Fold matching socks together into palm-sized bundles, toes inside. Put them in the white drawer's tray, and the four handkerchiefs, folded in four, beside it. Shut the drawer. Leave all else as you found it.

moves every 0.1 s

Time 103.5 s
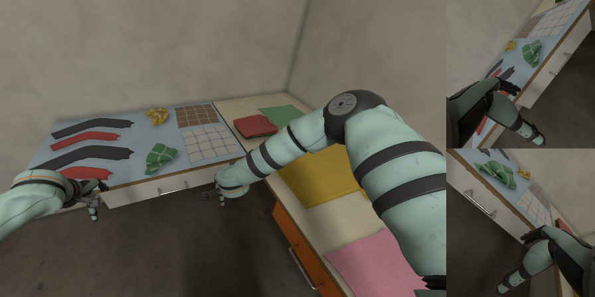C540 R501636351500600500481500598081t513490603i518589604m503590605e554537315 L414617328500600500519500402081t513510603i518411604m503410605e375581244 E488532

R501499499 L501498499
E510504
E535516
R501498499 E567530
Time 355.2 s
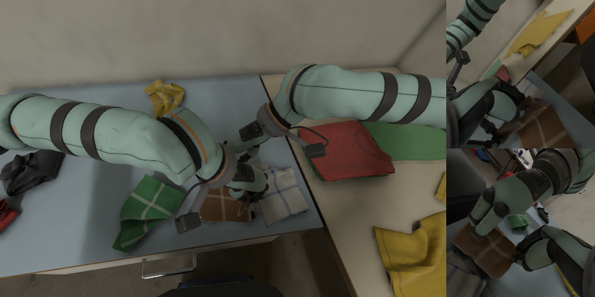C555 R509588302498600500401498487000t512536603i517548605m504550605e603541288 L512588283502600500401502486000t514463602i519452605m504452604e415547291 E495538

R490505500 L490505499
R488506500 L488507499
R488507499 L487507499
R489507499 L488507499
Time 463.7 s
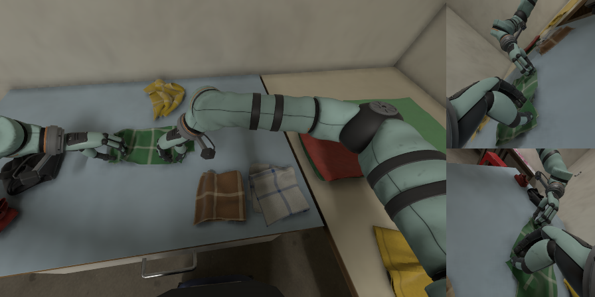C555 R469607317497600500400497502006t513533602i517550604m503553604e564559302 L430606319532594513413534464019t513476604i518444605m504445605e368557241 E495538

R502502500t501511496i499492498m500495499
R502502500t502512495i500491497m500496499
R502502500t502514494i500490496m500495498
Rt502514493i500488495m500495498 Lt500512502
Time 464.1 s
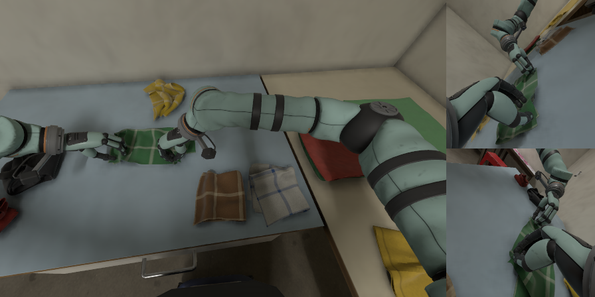C555 R469607317497600500400497502000t513539601i518549604m503548603e565559302 L430606319532594513413534464019t513476604i518444605m504445605e368557241 E495538

R503502499t503519490i499484493m500494498
Rt503519489i499483493 Lt499512501
Rt504519489m501495498
R502502500t505519489i502482492m501494498 Lt499513501
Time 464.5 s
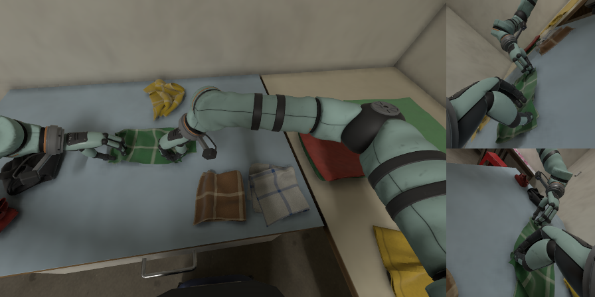C555 R470607317497600500400497502000t512541600i515547604m503547603e565559302 L430606319532594513413534464019t513476604i518444605m504445605e368557241 E495538

Rt505520489i502482492
Rm501493497
hold
Ri500483492m500493497
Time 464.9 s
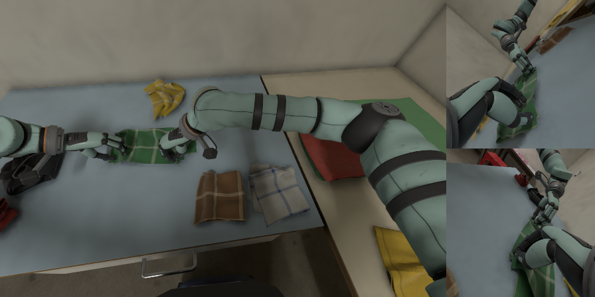C555 R470607317497600500400497502000t513544599i517546604m504546603e565559302 L430605319532594513413534464019t513477604i518444605m504445605e368557241 E495538

Rt503517490
R501500499
R500496501500499500500i498483492m501493497
R499491503500498500500t504517490
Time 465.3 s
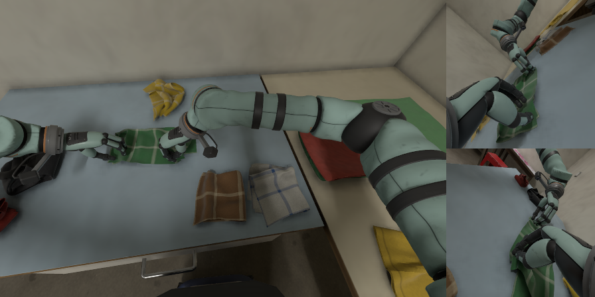C555 R470606318497600500400497501000t513545600i518545604m503546604e565559302 L430605318532594513413534464019t513477604i518444605m504445605e368557241 E495538

R498487505500498500500m501492496
R498486506500497500500t504518489i498482491
R498488508500496500500 Lt499513502
R498490509500495500500i498481490
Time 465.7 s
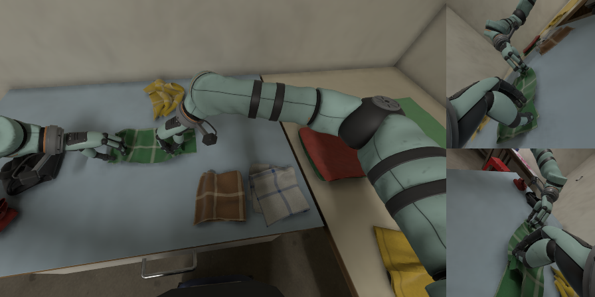C555 R469601321497600500400497496000t513545600i519544604m503546604e563556303 L430605319532594513413534464020t513477605i518444605m504445605e368557241 E495538

R498493510500495500500 Lt499513501
R498497511501495500500
R498502511501495500500i497483491
R499504508500496500500
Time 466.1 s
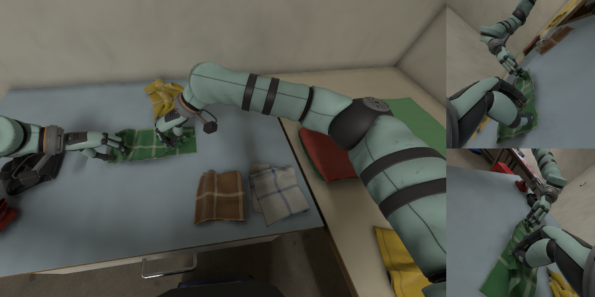C555 R468601326497600500401497488000t513545600i519544604m503546604e559557303 L430605318532594513413534464020t513477604i518444605m504445605e368557241 E495538

hold
hold
Rt504518489
R500499500
hold
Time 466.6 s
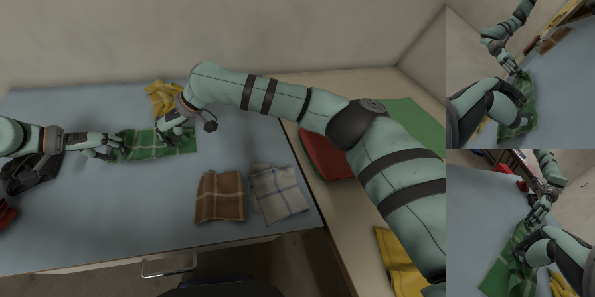C555 R468602326497600500401497487000t513545600i519544604m503546604e558558303 L430605318532594513413534464020t513478604i518444605m504445605e368557241 E495538

hold
R501500498
R502502497m501491496 Lt499511502
R502505496
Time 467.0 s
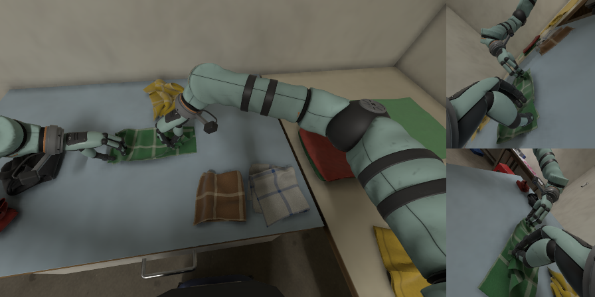C555 R468602326497600500401497487000t513545600i519544604m502546604e559558303 L430605318532594513413534464020t513478604i518444605m504445605e368557241 E495538

R502506496
R502507496500499501500 Lt499511501
R503507496
R503506496500500501500
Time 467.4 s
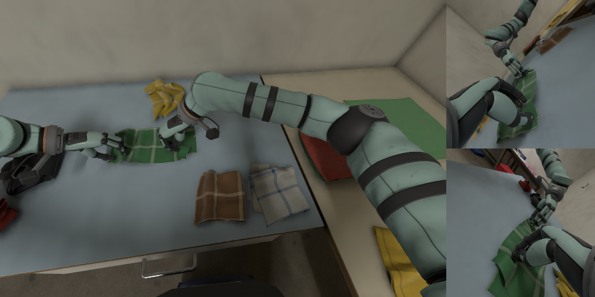C555 R469606324496600500401496486000t512549598i518539602m503542603e560561302 L430605319532594513413534464020t513477605i518444605m504445605e368557241 E495538

R502504497500500502500
R501502498e501501499 Lt499511501
hold
hold
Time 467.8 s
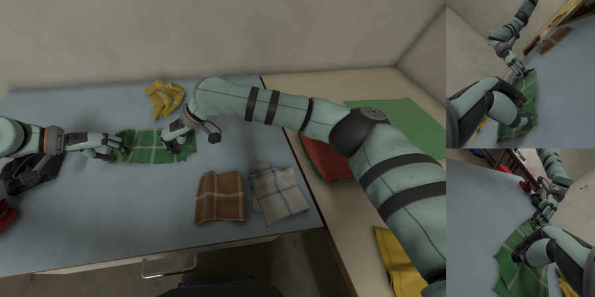C555 R469607324495600500401495486000t512549598i518539602m503542603e561562302 L430606319532594513413534464020t513477604i518444605m504445605e368557241 E495538

Lt499510501
hold
R501499499t504508495i498492496m501497498
R502499499t502494503i499501501m501502501
R503499500t501481506i499510503m501508502
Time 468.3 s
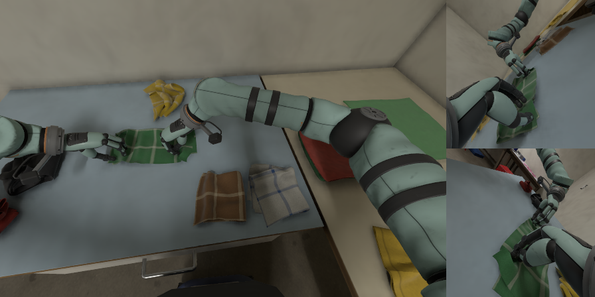C555 R470608324495600500401495486000t513548598i519539602m503542603e562562302 L430606319532594513413534464020t513477604i518444605m504445605e368557241 E495538

R504499500t500481507i498511504m500506503
R504499500t500478506i499512502m500510502
R503499500t501482506i500508502m500506502 Lt499510501
R503499500t501476506i501514502m500511502
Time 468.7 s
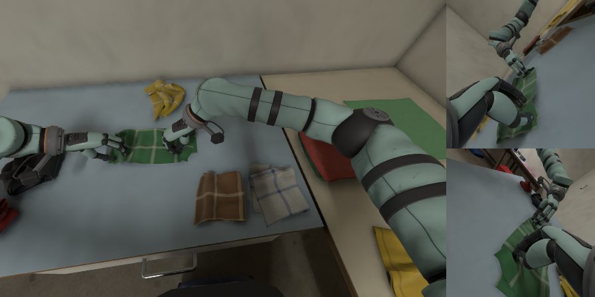C555 R471608324495600500401495486000t512547598i518542602m503545603e563562302 L430606319532594513413534464020t513477604i518444605m504445605e368557241 E495538

R503499500t501481507i500509503m500506503
R503499500t501476507i501514503m500511502
R503499500t501485505i500507502m500505502
R503500500t500486502i499510501m500509501 Lt500509502
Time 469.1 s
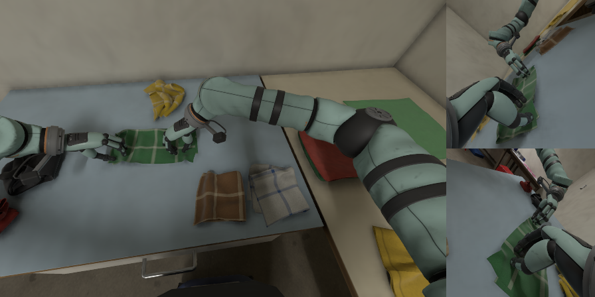C555 R472607324495600500401495486012t513529603i518554605m503554605e564562302 L430606319532594513413534464020t512477604i518444605m504445605e368557241 E495538

R503501500t500490501i499503500m500502500
R504501500t500484501i499506500m500506500
Rt501481501i500507500m500507500 Lt500509501
R502501500t501480500
